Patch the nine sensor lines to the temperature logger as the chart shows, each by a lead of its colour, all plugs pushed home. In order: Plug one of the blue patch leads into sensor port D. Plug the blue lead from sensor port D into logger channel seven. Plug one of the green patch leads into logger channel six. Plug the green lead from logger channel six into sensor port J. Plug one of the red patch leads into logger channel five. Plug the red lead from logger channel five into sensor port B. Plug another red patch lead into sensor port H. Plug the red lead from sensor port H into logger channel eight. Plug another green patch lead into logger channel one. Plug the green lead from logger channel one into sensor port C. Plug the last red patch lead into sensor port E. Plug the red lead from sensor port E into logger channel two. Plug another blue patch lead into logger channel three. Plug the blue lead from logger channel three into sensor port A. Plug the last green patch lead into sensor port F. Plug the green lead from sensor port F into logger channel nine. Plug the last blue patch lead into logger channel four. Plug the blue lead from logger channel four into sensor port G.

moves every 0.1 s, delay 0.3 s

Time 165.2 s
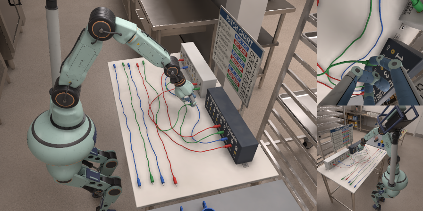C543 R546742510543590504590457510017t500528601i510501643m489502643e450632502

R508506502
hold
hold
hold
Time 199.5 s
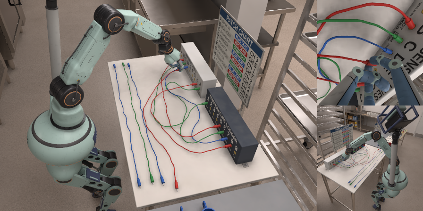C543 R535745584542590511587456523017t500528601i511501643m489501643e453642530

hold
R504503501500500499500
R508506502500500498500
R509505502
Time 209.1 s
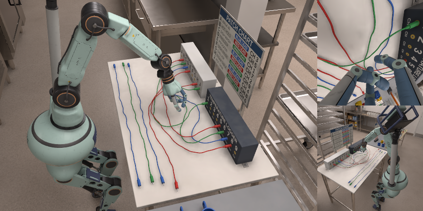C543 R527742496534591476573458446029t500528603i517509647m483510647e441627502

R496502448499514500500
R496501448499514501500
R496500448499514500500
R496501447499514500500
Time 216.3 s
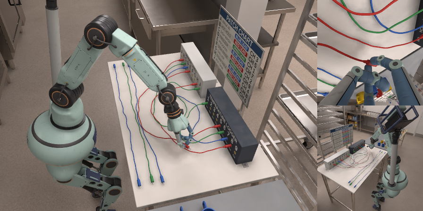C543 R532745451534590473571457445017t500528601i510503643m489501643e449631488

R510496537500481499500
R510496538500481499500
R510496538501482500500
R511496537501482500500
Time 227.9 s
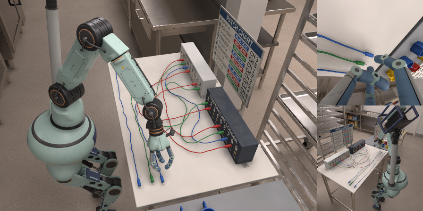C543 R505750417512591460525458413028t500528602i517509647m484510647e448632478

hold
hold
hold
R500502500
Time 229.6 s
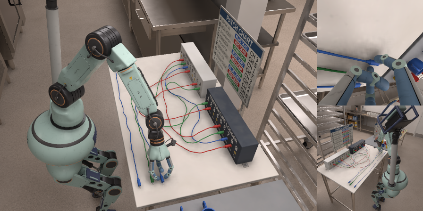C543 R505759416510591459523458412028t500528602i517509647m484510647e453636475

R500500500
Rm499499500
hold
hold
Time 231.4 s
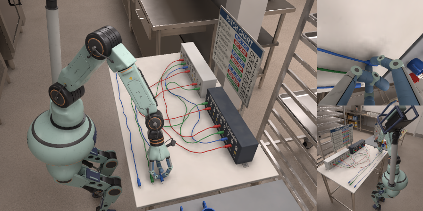C543 R505759416510591459523458412017t500528602i511502643m489502643e453636475

Rt500500498
hold
hold
hold
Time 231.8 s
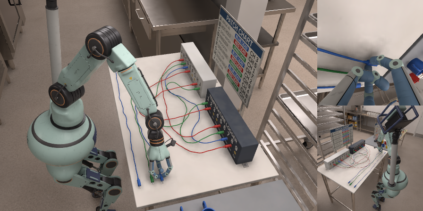C543 R505759416510591459523458412017t500528600i511501643m489501643e453636475

R500491500500498500500
R501481502500495500500
R505476509500490500500
R509478518500486500500
R514486526500484500500
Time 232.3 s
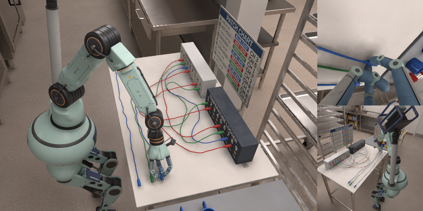C543 R505755416512591459526457413017t500528600i511501643m489501643e450634477

R518492532500482500500
R520495534500482500500
R519496534500482500500
R519496534500482500500
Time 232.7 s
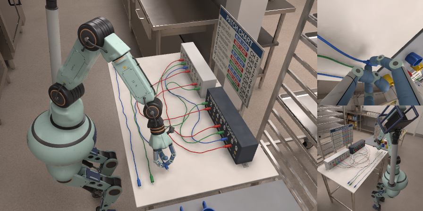C543 R511748427521590463546457422017t500528600i511501643m489501643e446630483

R519496535501481500500
R519497535501481500500
R519496534500481499500
R519496534500482499500
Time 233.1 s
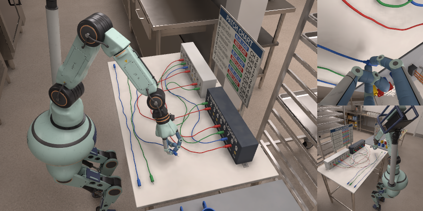C543 R520746442530590470566457438017t500528600i511501643m489501643e444629487

R520496535501482500500
R520496535501481500500
R520496534501481500500
R519496534501481500500
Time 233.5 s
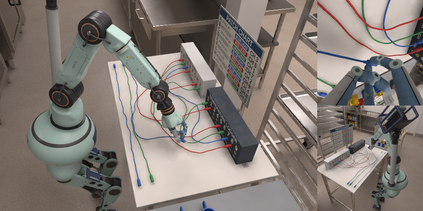C543 R529745458538590479580457459017t500528600i511501643m489501643e445628490

R520495534500481499500
R520495534500481499500
R519496534501482500500
R520496534501482500500
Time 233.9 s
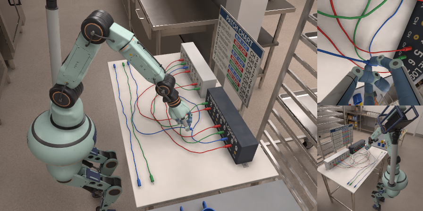C543 R538743473542590491589457483017t500528600i511501643m489501643e447629493

R521498533500482500500
R524504527500484500500
R526510520501486499500
R523512513501490499500
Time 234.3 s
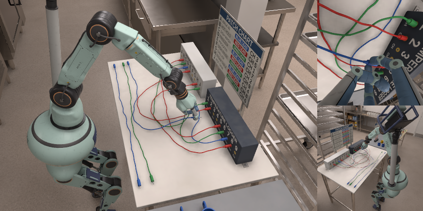C543 R547741488543590503590457508017t500528600i511501643m489501643e451632495

R516510506500495500500
R508506502500498500500
hold
hold
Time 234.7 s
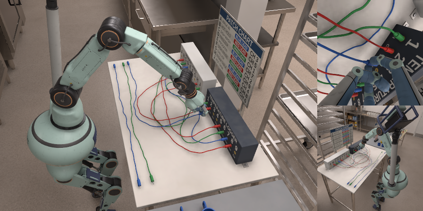C543 R557746495542590510588457522017t500528600i511501643m489501643e460639495

R500500500
hold
R504503501
R508506502500499500500
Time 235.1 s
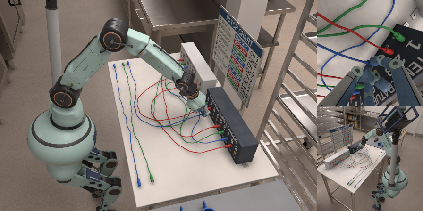C543 R557746495542590510588457522017t500528600i511501643m489501643e460639495

R509505502
R508503502
R507501502
R506500501
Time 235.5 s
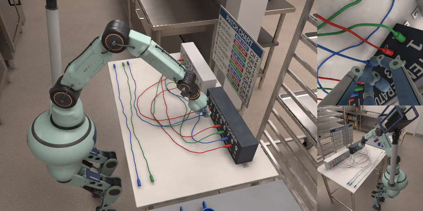C543 R560748495542590511587457523017t500528600i511501643m489501643e463641495

R506499501
R506500502
R506499502
R506499502
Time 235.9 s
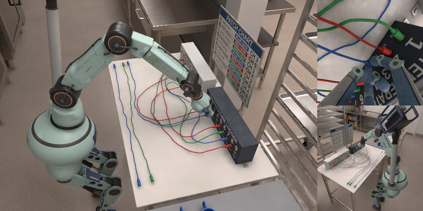C543 R563748496542590511587457522017t500528600i511501642m489501642e464643495

R505500501
hold
R500500500
R499500500
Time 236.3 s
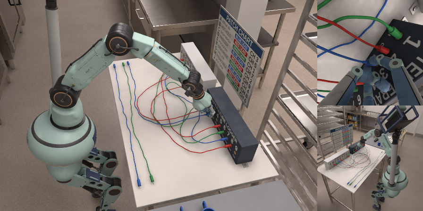C543 R564748496542590511588457523017t500528600i511499641m489499641e465644495

R499501500
hold
hold
Ri501503498m499503499
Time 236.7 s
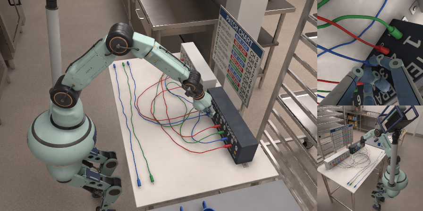C543 R564748496542590511587457523017t500528600i511500642m489499642e465644495

Ri508504499m492504499
Rt500500501i508504499
Rt500500502i508504499m492504499
Ri505505503m494506503
Ri499504504m500505504
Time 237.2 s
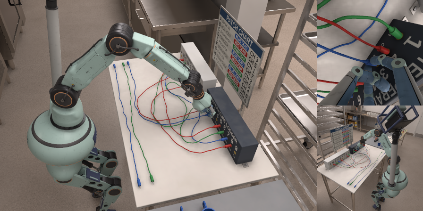C543 R564748496542590511587457522024t500528600i516503640m484502641e465644495

Ri495502503m504503503
Rt500500499i496501503m504502503
Rt500500498i499501503
Rm500501502
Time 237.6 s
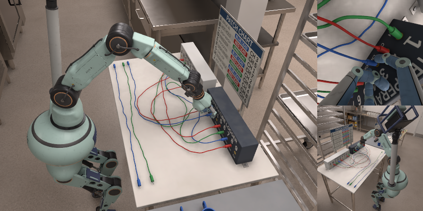C543 R564748496542590511587457522030t500528602i518508644m481508644e465644495

Ri500501501
hold
R499500500t500500501
R495501498t500500502m501500500
R490501497500501501500
R489501497
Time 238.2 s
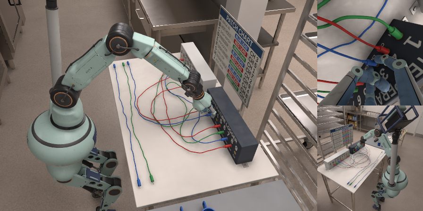C543 R564748496542590511587457522029t500528600i517510646m483509646e465644495

R491501498t500500501
R495501499
hold
hold
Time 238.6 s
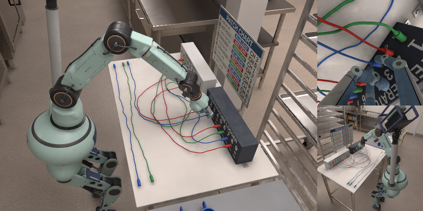C543 R560749495541590510588457522028t500528602i517510646m484509646e463642495

hold
Ri492495501m508495501
hold
Ri492495500m508495500
Ri494497499m506497499
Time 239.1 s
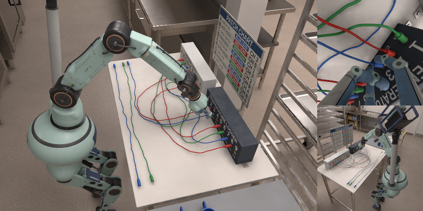C543 R559749495541591510588458522028t500528603i517510646m484509646e463641495

Ri491496497m508497497
Ri489496496m510497496
Ri487495494m512496495
Ri486495493m514497494
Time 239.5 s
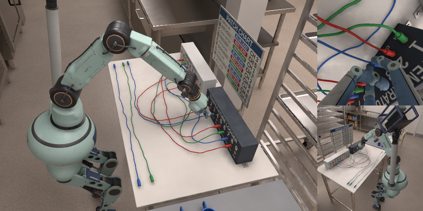C543 R559749495541591510588458522016t500528603i509504648m491504648e463641495

Ri485496491m516497492
Ri485497492m517498491
hold
hold
R501499500
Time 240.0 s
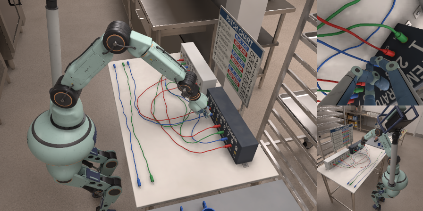C543 R559749495541591510588458522015t500528603i508504648m491503648e463641495

R502498500
R504497501
R506498501
R507499502t500500499i498503499m501503500
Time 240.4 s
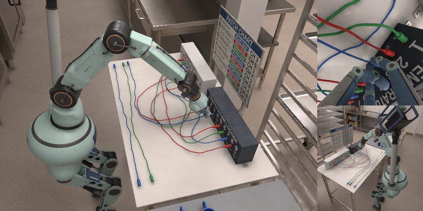C543 R559749495541591510588458522015t500528603i509503648m492503647e463642495

R508499502i496507499m502507500
R508499502i494511499m503512500
R508500502t500500501i493513500m504515501
R508500502i494513501m503515502
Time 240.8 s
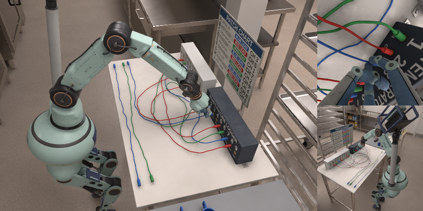C543 R561748495541591510588458522015t500528602i509499646m492499646e464643495

Rt500500499i494514502m503515503
hold
hold
Ri508505500m492505500
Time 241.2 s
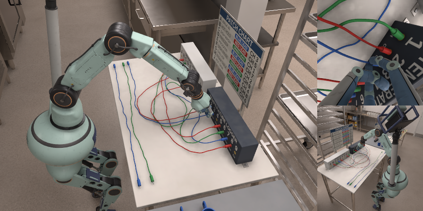C543 R562748496540591510588458522015t500528603i508502646m490502646e465643495

Ri508504500
Ri508505500m492505500
Rt500500501i507506499m492505499
Rt500500502i504504500m497503500
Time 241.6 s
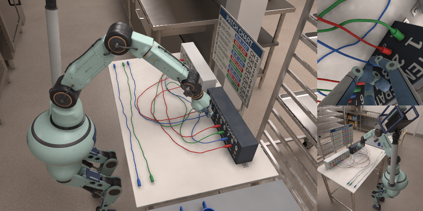C543 R563748496541591510588458522021t500528601i512503646m486504647e465643495

Ri501503500m500502500
Rm503501501
hold
hold
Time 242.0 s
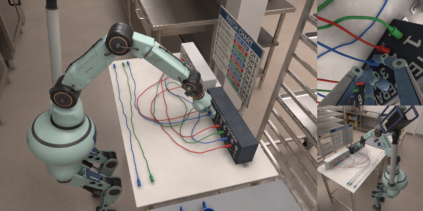C543 R563748496541591510588458522030t500528602i518509646m481509646e465644495

R495492499499499500500
R488484499499496500500
R480480504500493500500
R473481512500490501500
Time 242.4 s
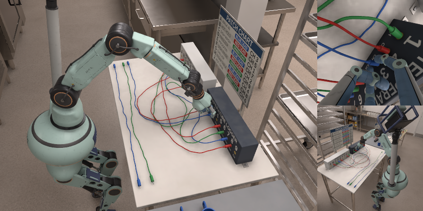C543 R563747496541591510588458522029t500528603i517509646m483509647e464643495

R469489525500488501500
R467497536500487500500
R467501540500486500500
R468501539501486501500
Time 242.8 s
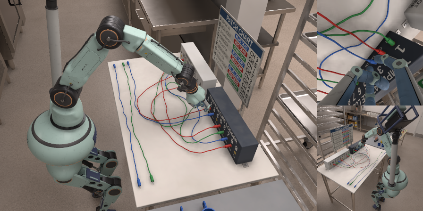C543 R552740502539591515584458535029t500528603i517509646m483509647e455635497

R467501540501486501500
R467502540500486501500
R468502540500486501500
R468501541501486501500
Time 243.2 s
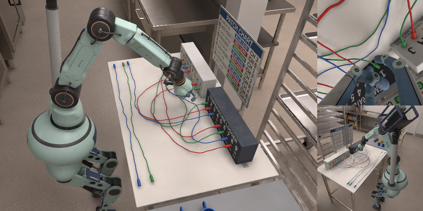C543 R537740520535591523575458551028t500528603i517509646m483509647e446629501

R467501540501486501500
R466501540500486501500
R468502539500486500500
R467502541501486500500
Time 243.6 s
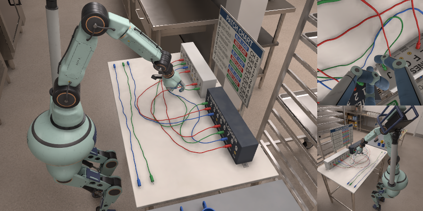C543 R522741538529591530562458566028t500528603i517509646m483509647e440626504

R467501541501486501500
R468501539500486501500
R468501540500486501500
R468501541501486501500
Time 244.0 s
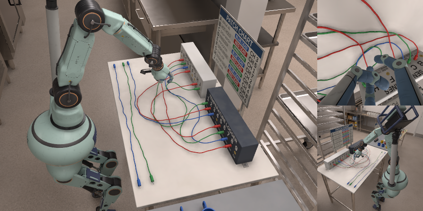C543 R508741556522591535547458578028t500528603i517509646m483509647e436625508

R468501540501486501500
R467501540501486500500
R467501540501486500500
R468501540501486501500
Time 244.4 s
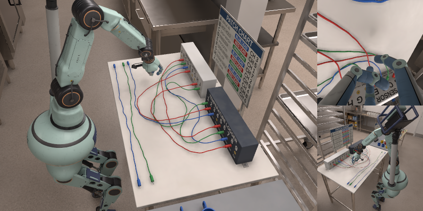C543 R493742574514591539530459586028t500528603i517509646m483509647e434625512

R468501540500486501500
R468501540500486501500
R468501541501487501500
R468501541501487500500
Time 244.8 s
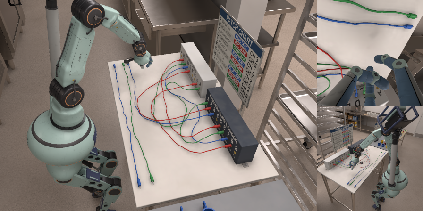C543 R478742592505591541511459590028t500528603i517509646m483509647e433626518

R468503540501486500500
R470505538501486501500
R476514532501488501500
R485522524501490500500
